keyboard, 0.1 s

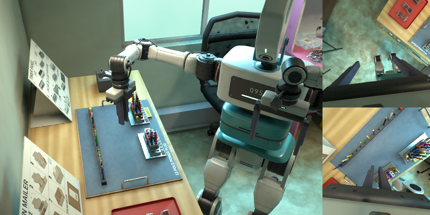R -138 874 1134, 3 100 -1, 56 0 83, 17. L 371 721 830, 0 100 0, -86 0 51, 128. Base. Camera 1035, 1 58 81, 100 -2 0

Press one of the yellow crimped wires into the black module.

R> a26 f4 w5 e1
